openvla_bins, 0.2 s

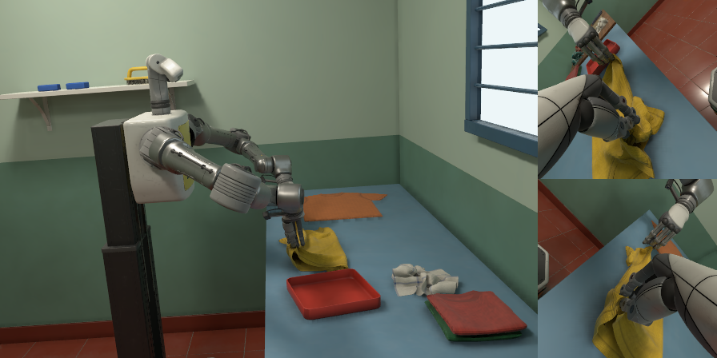R 85 220 1751, 22 94 27, -9 -26 96, 0, tips 20 54 130, 27 64 137, 7 58 134, -11 53 131. L 79 161 2031, 22 96 17, -3 -17 99, 0, tips 20 -59 130, 29 -61 137, 6 -46 131, -11 -54 131. Base. Camera 1482, -7 -97 -22

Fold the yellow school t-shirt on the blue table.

126 132 128 128 128 129 0 128 128 128 128 128 128 128 128 128 128 128 128 126 132 129 128 128 130 0 130 115 118 126 137 123 128 132 126 128 131 128 128 128 128
